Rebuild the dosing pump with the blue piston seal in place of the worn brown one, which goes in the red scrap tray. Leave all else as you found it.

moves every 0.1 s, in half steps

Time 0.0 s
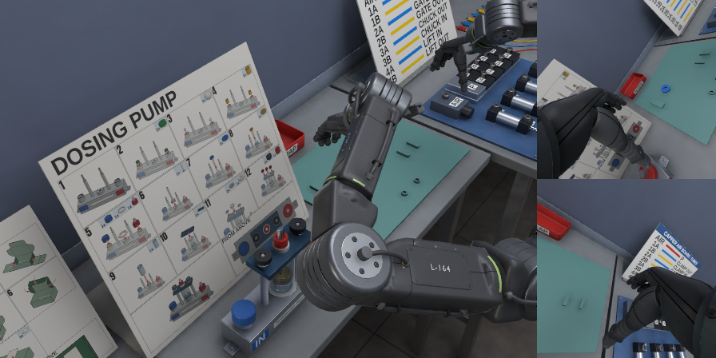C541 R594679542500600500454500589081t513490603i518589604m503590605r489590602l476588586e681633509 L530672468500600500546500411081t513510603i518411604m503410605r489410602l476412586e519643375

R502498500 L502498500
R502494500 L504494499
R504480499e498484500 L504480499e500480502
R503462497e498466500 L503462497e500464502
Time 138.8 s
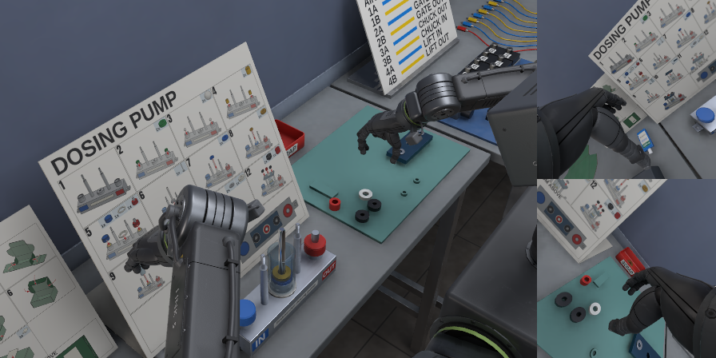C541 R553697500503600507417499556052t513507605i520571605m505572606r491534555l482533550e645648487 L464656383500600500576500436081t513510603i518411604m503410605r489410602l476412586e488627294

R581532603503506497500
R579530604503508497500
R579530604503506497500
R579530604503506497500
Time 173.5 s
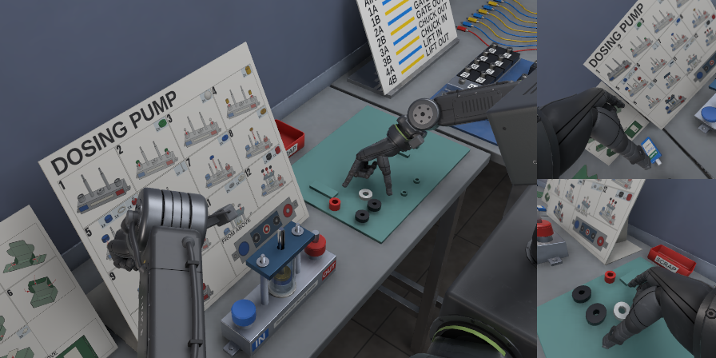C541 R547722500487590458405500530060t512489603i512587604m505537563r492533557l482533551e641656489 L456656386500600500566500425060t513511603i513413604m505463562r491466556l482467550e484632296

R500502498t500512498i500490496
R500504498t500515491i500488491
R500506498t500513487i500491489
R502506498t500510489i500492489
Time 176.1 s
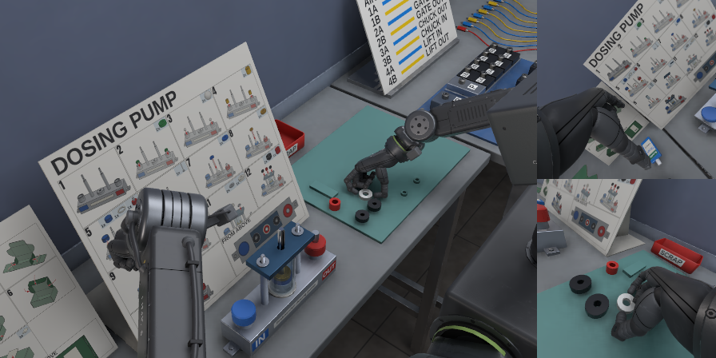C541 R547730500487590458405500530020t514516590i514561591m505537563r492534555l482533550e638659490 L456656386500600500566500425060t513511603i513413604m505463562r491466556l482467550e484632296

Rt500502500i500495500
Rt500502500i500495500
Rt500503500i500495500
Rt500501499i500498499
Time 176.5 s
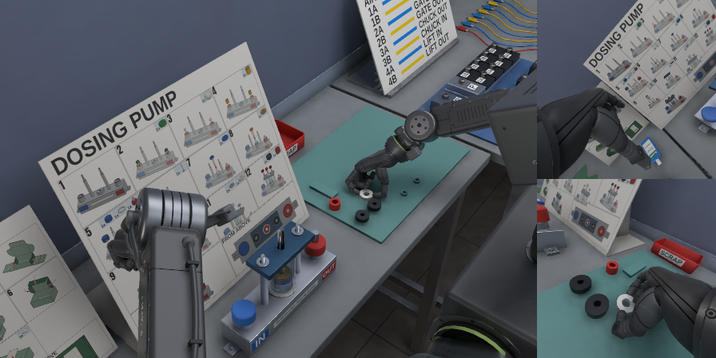C541 R547729500487590458405500530016t514518591i514557592m505537563r492534555l482533550e638659490 L456656386500600500566500425060t513511603i513413604m505463562r491466556l482467550e484632296

Rt500505499i501495498m500500498r500500498l500500498
Rt500509497i501492496m500500497
Rr500500497
Rt501510497i502490496m500500497l501500498
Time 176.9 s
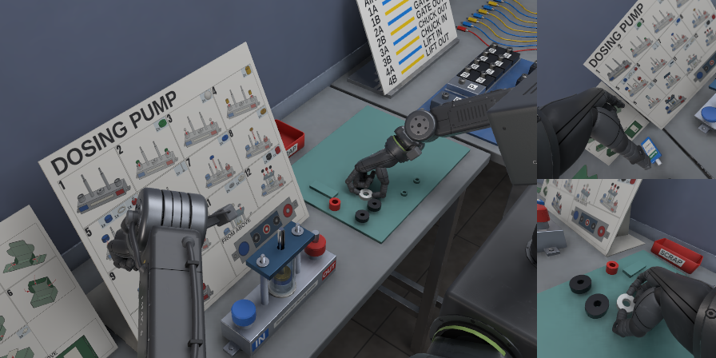C541 R547730500487590458405500530015t514520590i514557591m505537560r492533553l482533548e638659490 L456656386500600500566500425060t513511603i513413604m505463562r491466556l482467550e484632296

R502492498t501509497m500500497r500500498
R502478498r500500498l501500498
R499454496m500500497r500500498l500500498
R494424489e515474495 Le498502502
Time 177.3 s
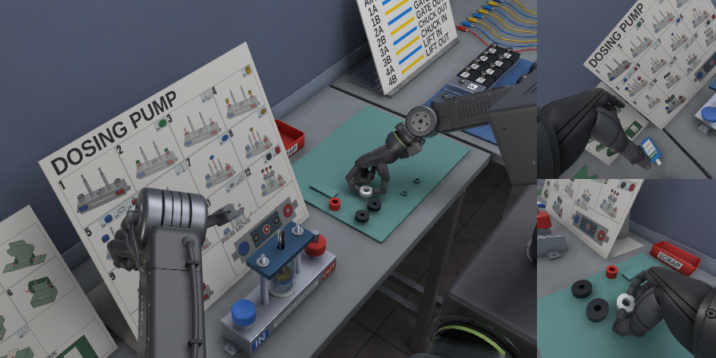C541 R547725500487590458405500530014t514520591i515557592m505537556r492533551l483533546e639658490 L456656386500600500566500425060t513511603i513413604m505463562r491466556l482467550e484632296

R484404475m500500498r500500498l500500498e513470495
R469398449500502500500m500500498r500501498l500501498e505468497
R456406428500504500500e492470502
R445418414500506500500e479468507
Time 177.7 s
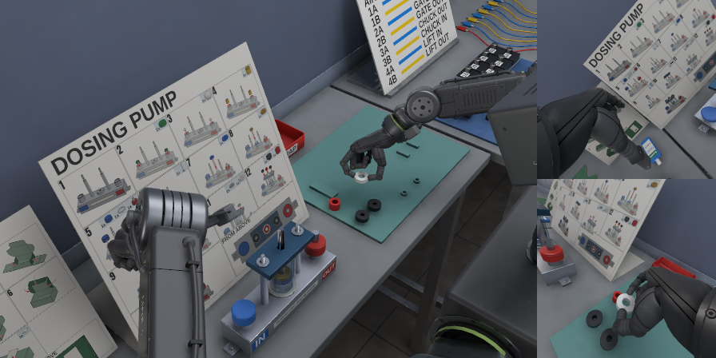C541 R541709491487590459405500531014t514520591i515557592m505537554r492534549l482534544e641653489 L456656386500600500566500425060t513511603i513413604m505463562r491466556l482467550e484632296

R439426407m500501498r500501499l500501499e461462510
R438430403500506500500e455456512
R438430403e443450510
R438428403498506502500
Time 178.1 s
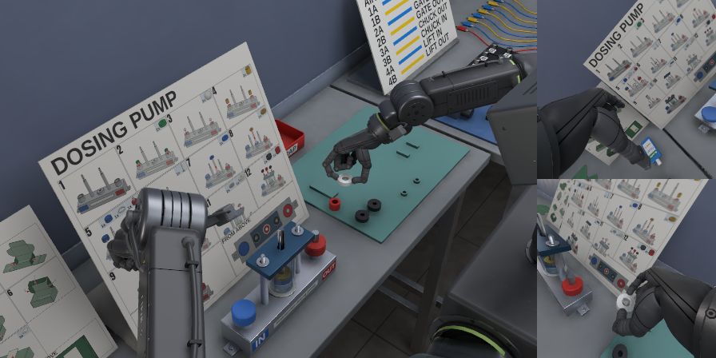C541 R530697475486590460406500534015t514520591i515557592m505538552r492535548l482535543e634646491 L456656386500600500566500425060t513511603i513413604m505463562r491466556l482467550e484632296

R438430401498506502500r499501499
R438430401498506502500
R438432401498506500500
R436438399498506500500e406436489
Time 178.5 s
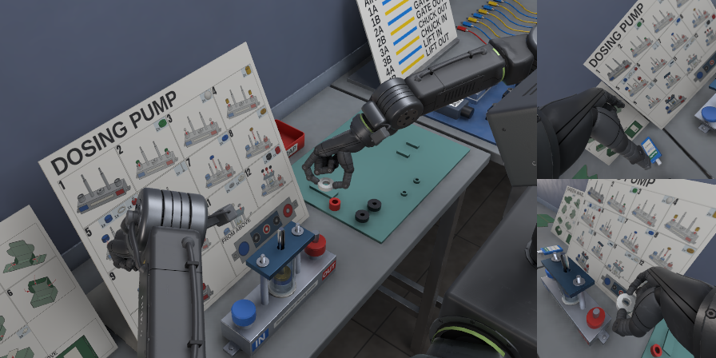C541 R520686461484590460407500537015t514520591i515557592m505538552r491536547l482535543e621636491 L456656386500600500566500425060t513511603i513413604m505463562r491466556l482467550e484632296

R435450395498506500500e396436481
R432462392500508502500e388440475
R432476392e385452467
R435488395498506500500e386464463
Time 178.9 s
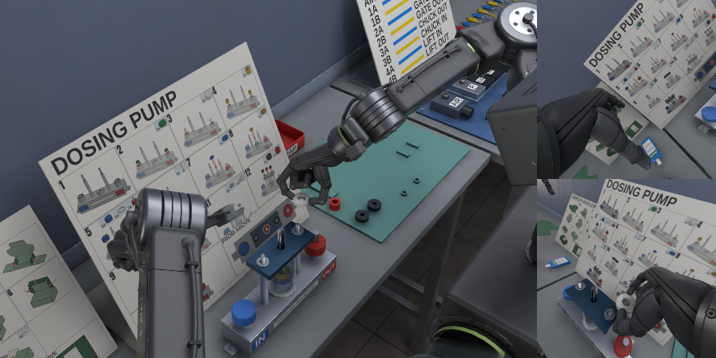C541 R507679441482590461409500541015t514520591i515557592m505538552r491536547l482535543e603626487 L456656386500600500566500425060t513511603i513413604m505463562r491466556l482467550e484632296

R442496408498506500500
R459504433
R474506456
R490506480
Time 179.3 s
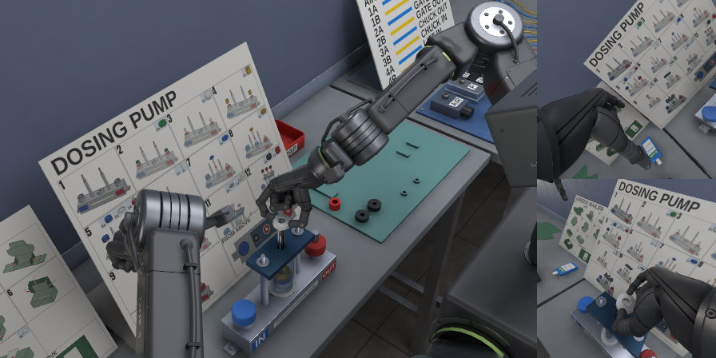C541 R500680430482590461410501543015t514520591i515557592m505538552r491536547l482535543e588623482 L456656385500600500566500425060t513511603i513413604m505463562r491466556l482467550e484632296

hold
hold
hold
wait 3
R505500503
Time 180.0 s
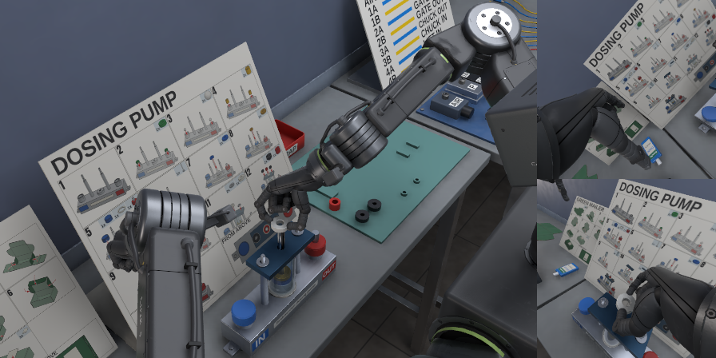C541 R499680429482590460410500543015t514520591i515557592m505538552r491536547l482535543e587623482 L456656386500600500566500425060t513511603i513413604m505463562r491466556l482467550e484632296

R507500503
hold
hold
hold
R502506502
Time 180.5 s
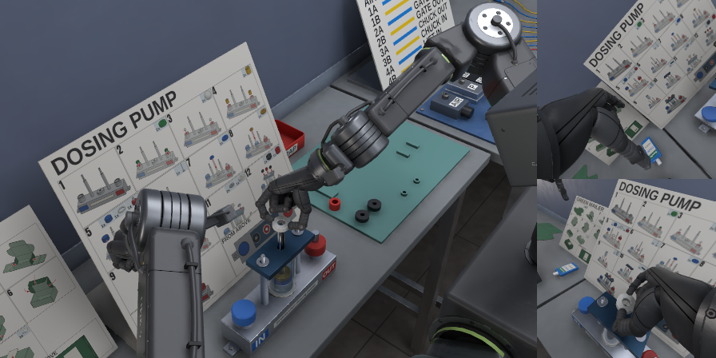C541 R499680430481590460410500543015t514520591i515557592m505538552r491536547l482535543e587623482 L456656386500600500566500425060t513511603i513413604m505463562r491466556l482467550e484632296

R502514502
R502522502
R502530502
R502542502
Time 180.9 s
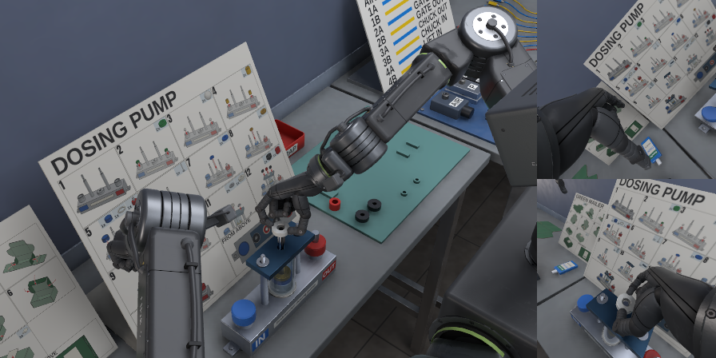C541 R499684430482590460410500543015t514520591i515557592m505538552r491536547l482535543e586625483 L456656386500600500566500425060t513511603i513413604m505463562r491466556l482467550e484632296

R504552499e485528507
R504548499e485526505
R504540499e489522504
hold
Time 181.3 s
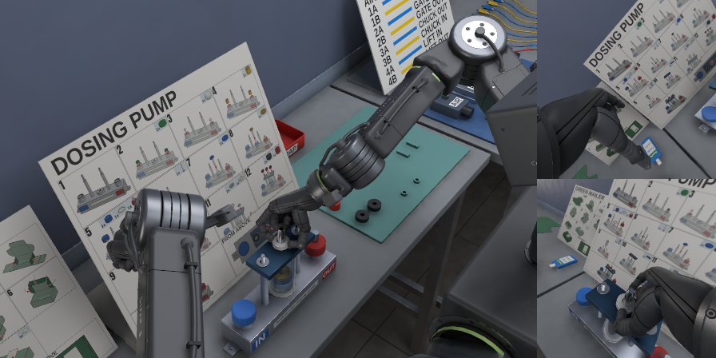C541 R499692430482590460410500543015t514520591i515557592m505538552r491536547l482535543e584630484 L456656386500600500566500425060t513511603i513413604m505463562r491466556l482467550e484632296

hold
hold
hold
R502502502t501504499i501494498
Rt500501500i500499500
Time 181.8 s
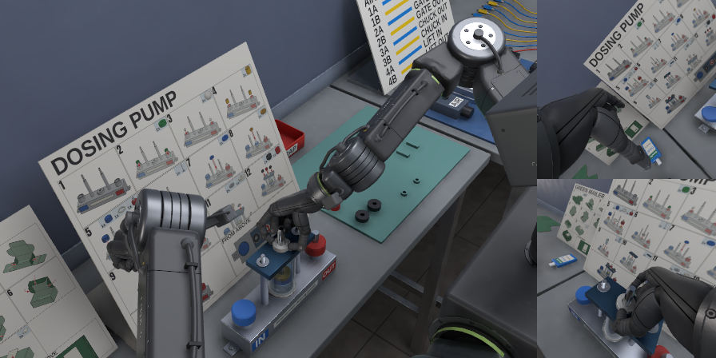C541 R499693430482590460410500543015t515520591i515557592m505538552r491536547l482535543e584630484 L456656386500600500566500425060t513511603i513413604m505463562r491466556l482467550e484632296

Rt500499500i500501500
R502498500t500498500i500502500
R504484499t499497500i500502500
R505468503t499497500i500503500
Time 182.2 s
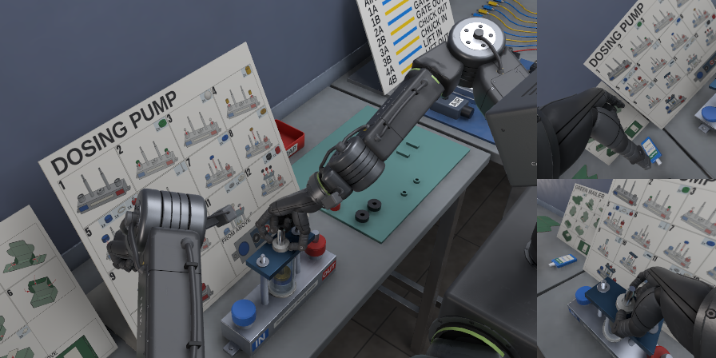C541 R499693430482590460410500543018t514518591i515559592m505538552r491536547l482535543e584630484 L456656386500600500566500425060t513511603i513413604m505463562r491466556l482467550e484632296

R518454519504500499500t497492500i499509500m500499504r500500502l500500502
R535452538508498498500t499489502i498512501m500498506r500499503l500499502
R556472562513494495500t499492502m500498506r500499506l500498505e574474513
R570498579515492493500i499505501m500500505l500499503e586488519
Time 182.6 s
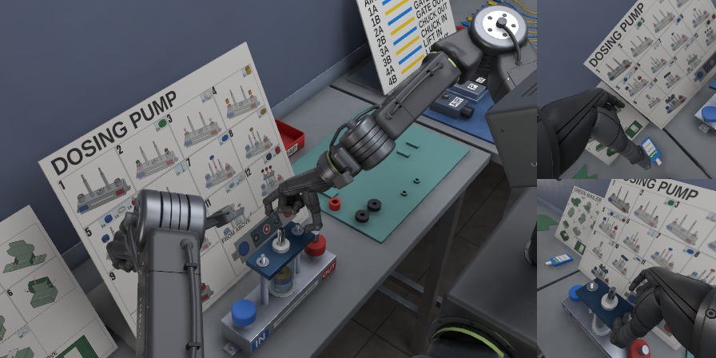C541 R504686435483592464409499542032t513508593i513570593m505536558r491535550l482534545e592626485 L456656385500600500566500425060t513511603i513413604m505463562r491466556l482467550e484632296

R578522590517490492500m500501504e593504523
R581534593519490492500m500501503r500500502l501500501
R581542593519490492500m500500502r500500502l501500501
R581548591519492492500e595552523
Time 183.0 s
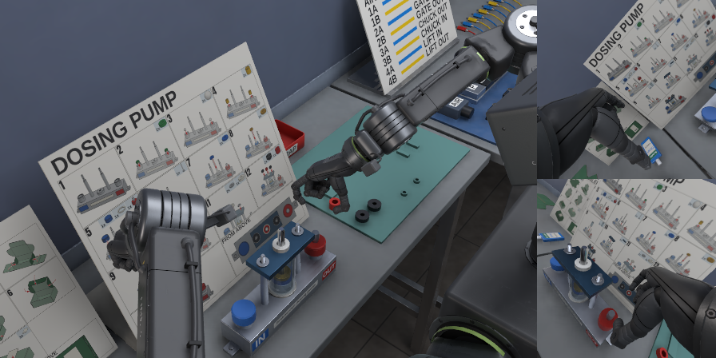C541 R519692453489596474407499536034t512507593i513572593m505537562r491534554l482533548e608628489 L456656386500600500566500425060t513511603i513413604m505463562r491466556l482467550e484632296

R578552590519492492500l500500501e594570521
R578554590521492492500r500499501l500500501e597576516
R578556590521492492500l500500501e593574507
R578556590519492494500l500500501e593570497
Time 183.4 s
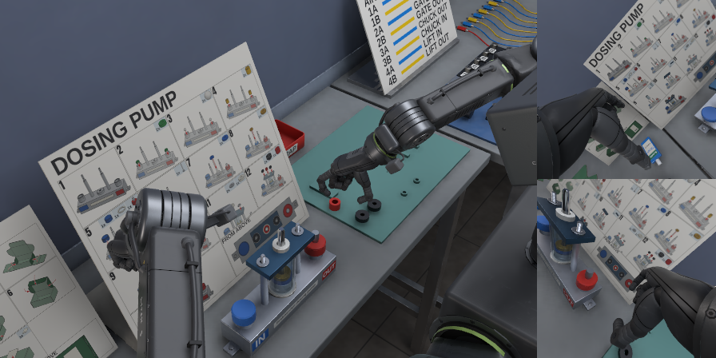C541 R532701469494599484405500532034t512507593i513572593m505536562r491534555l482533549e625640492 L456656386500600500566500425060t513511603i513413604m505463562r491466556l482467550e484632296

R578558588519492494500
R578558588519492494500l501500501
R575554584519492494500
R567550576517492494500
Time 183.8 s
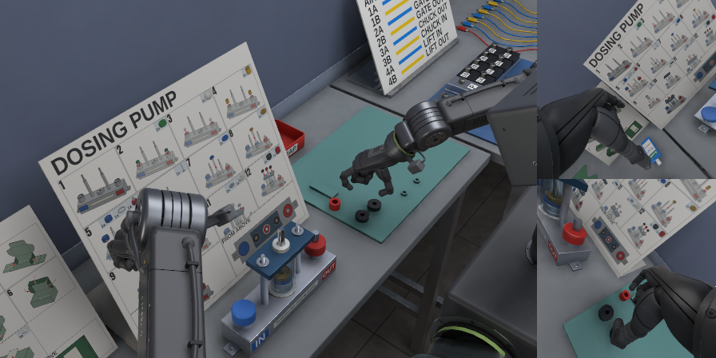C541 R545711484498600495404499527034t512507593i513572593m505536562r491533556l482533550e640650489 L456656386500600500566500425060t513511603i513413604m505463562r491466556l482467550e484632296

R551546557513494495500
R534540536509496496500
R518526517
hold
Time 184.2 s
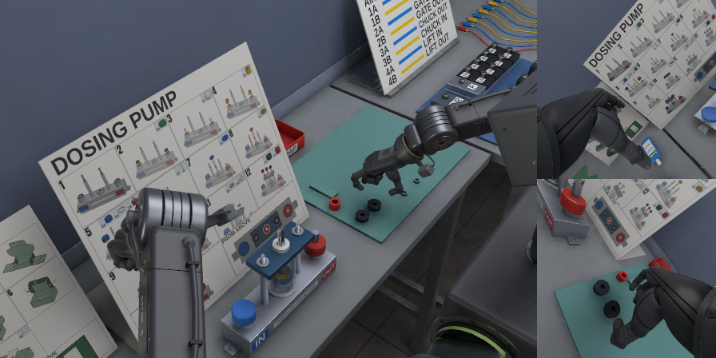C541 R551717490500600499403500525034t512507593i513572593m505536562r491533556l482533550e646653487 L456656386500600500566500425060t513511603i513413604m505463562r491466556l482467550e484632296

R502502502
hold
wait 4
R499498496
hold
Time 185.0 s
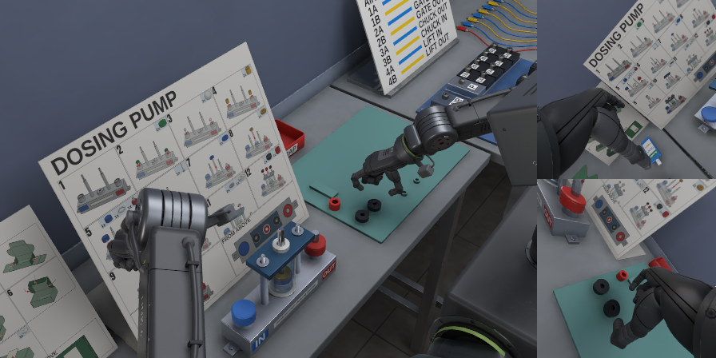C541 R551718491500600500403500525034t512507593i513572593m505536562r491533556l482533550e646653487 L456656386500600500566500425060t513511603i513413604m505463562r491466556l482467550e484632296

hold
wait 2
Ri500501502m500500501
Rt501497505i501505507m500501510
Rt503491510i503511511m499510528
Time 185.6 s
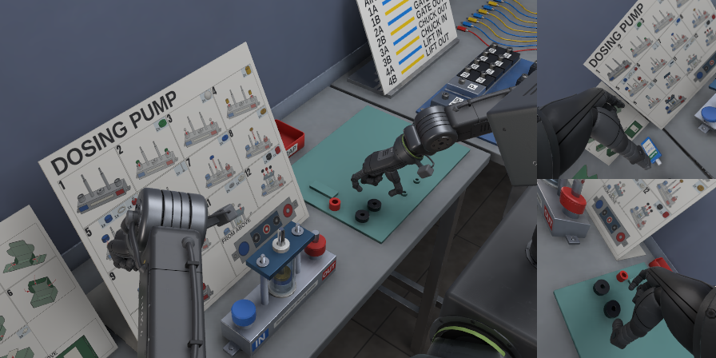C541 R551718490500600500403500525037t513506596i513575598m505536568r491533556l482533550e646653487 L456656386500600500566500425060t513511603i513413604m505463562r491466556l482467550e484632296

Rt501485510i505513509m499533540
Rt502486505m500550532
Rt499492501i505504501m501541517
Rt499496499i503502499m501527502
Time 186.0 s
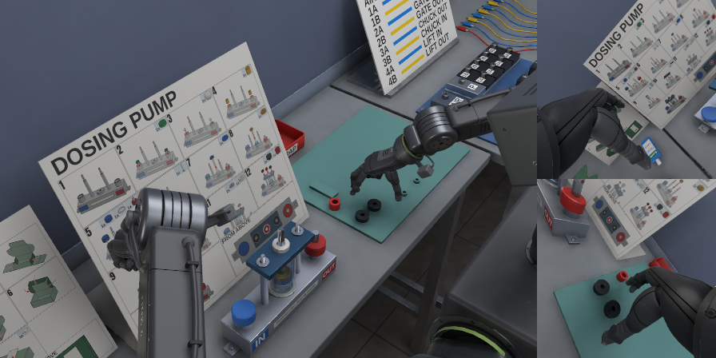C541 R551718490500600500403500525081t514491604i519588605m505583606r491533556l482533550e646653487 L456656386500600500566500425060t513511603i513413604m505463562r491466556l482467550e484632296

hold
hold
R500510498t499509501i500497500m500495500
R500520498t499515501i500492500m500488500
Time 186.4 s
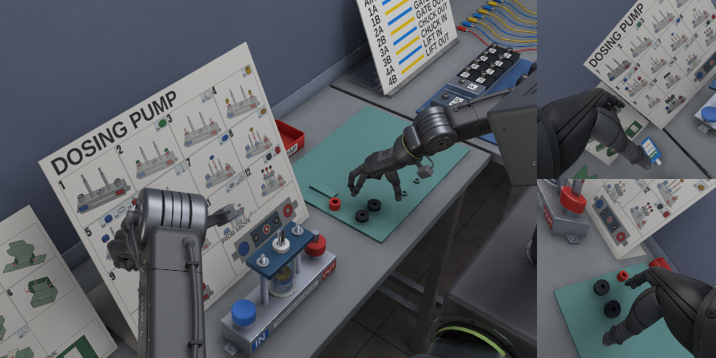C541 R551718490500600500403500525078t513494604i520583606m505587605r491533556l482533550e645653487 L456656386500600500566500425060t513511603i513413604m505463562r491466556l482467550e484632296

R500528498t500516501i500491499m500487500
R502528498t500506500m500487500
R502524498t500504500i500494499m500495500
R502520498t500502500m500496500
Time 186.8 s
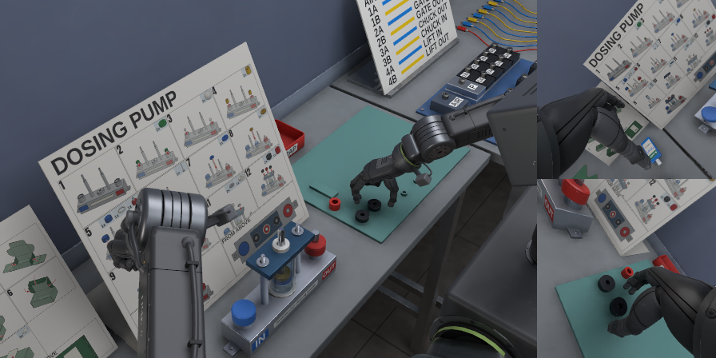C541 R550723490500600500403500525056t513505604i520574605m505574605r491533556l482533550e644654488 L456656386500600500566500425060t513511603i513413604m505463562r491466556l482467550e484632296

R502514498t500510500i500496500m500498500r500500499
Rt500501500i500499500r501500500
R502502500
hold
hold
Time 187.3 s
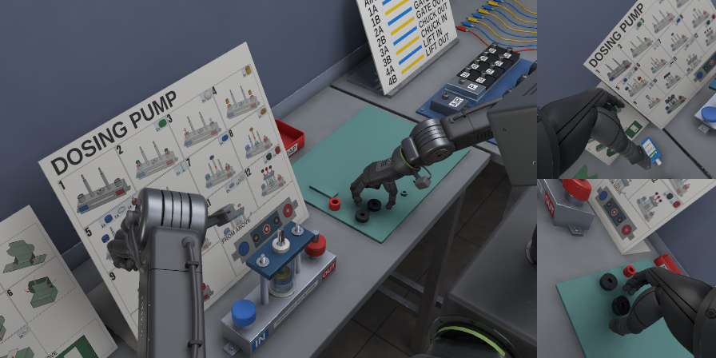C541 R550725490500600500403500525052t513507604i519572605m505572605r492533556l482533550e643654488 L456656386500600500566500425060t513511603i513413604m505463562r491466556l482467550e484632296

Rr499500500
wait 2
R502500498t500505500i500495500m500495500
R502502498
R502504498t500505500i500495500
Rt500505500i500495500m500495500
